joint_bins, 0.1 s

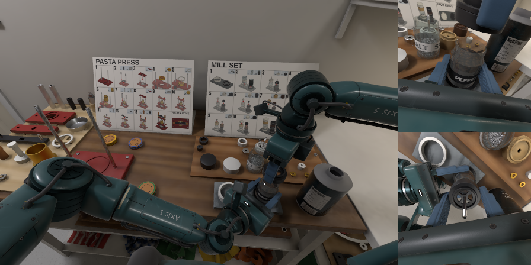R joints 92 73 -87 132 -87 93 -152, 329 -274 143, 0 0 -100, 52 -85 0, 55. L joints 73 -10 -122 95 -30 -50 -64, 329 -275 55, 42 -89 -18, -90 -43 1, 51. Torso joints 335. Base. Camera 112 -22 493, 74 -20 -64, -26 -97 0

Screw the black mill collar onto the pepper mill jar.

125 128 126 128 124 125 127 106 128 128 128 128 128 128 128 95 128 128 128 128
